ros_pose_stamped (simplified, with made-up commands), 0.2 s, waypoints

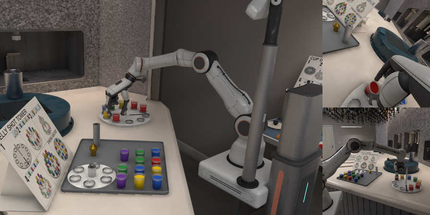R 747 243 70, 0 0 -100, 34 94 0, 28, tips 21 33 176, 21 100 178, 9 63 90, -15 60 81, -31 59 74. Camera -687 1247 719, 69 -64 -33, -66 -74 6
pose: {position: {x: 0.7470, y: 0.2433, z: 0.0702}, orientation: {x: -0.175, y: -0.985, z: -0.001, w: 0.002}}
gripper: {position: 0.0276}
thumb: {thumb_x: 0.0211, thumb_y: 0.0327, thumb_z: 0.1763}
index: {index_x: 0.0210, index_y: 0.0998, index_z: 0.1778}
middle: {middle_x: 0.0094, middle_y: 0.0633, middle_z: 0.0904}
ring: {ring_x: -0.0145, ring_y: 0.0605, ring_z: 0.0810}
little: {little_x: -0.0315, little_y: 0.0591, little_z: 0.0735}

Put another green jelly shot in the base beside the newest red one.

pose: {position: {x: 0.7282, y: 0.2504, z: 0.0867}, orientation: {x: -0.162, y: -0.987, z: 0.000, w: 0.002}}
gripper: {position: 0.0293}
thumb: {thumb_x: 0.0213, thumb_y: 0.0306, thumb_z: 0.1763}
index: {index_x: 0.0210, index_y: 0.1015, index_z: 0.1778}
middle: {middle_x: 0.0089, middle_y: 0.0608, middle_z: 0.1013}
ring: {ring_x: -0.0146, ring_y: 0.0596, ring_z: 0.0864}
little: {little_x: -0.0310, little_y: 0.0567, little_z: 0.0801}
